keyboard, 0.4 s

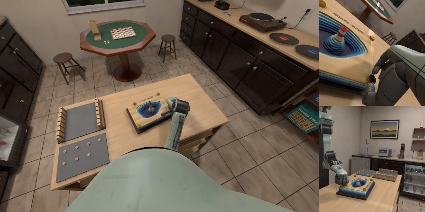R 86 730 496, 7 100 6, -20 -5 98, 16, tips 22 32 129, 23 81 131, 8 52 89, -13 49 80. Base. Camera 796, 0 81 59, 100 0 0

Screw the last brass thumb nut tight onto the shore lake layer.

> r1 w3 i5 q31 l9
